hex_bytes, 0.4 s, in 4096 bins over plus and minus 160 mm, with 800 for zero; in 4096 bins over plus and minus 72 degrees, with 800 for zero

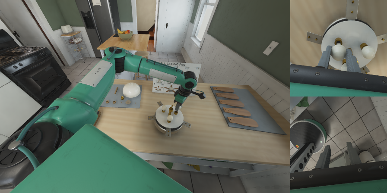R 580 378 -199, 0 100 0, 86 0 -52, 38. L 217 494 399, 0 100 0, -65 0 -76, 34. Base. Head 30 45. Camera 679, 0 71 71, 100 0 0

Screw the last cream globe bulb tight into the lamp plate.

8047FF801800800800A7C7FB80391E8027F3800B92800800800800800
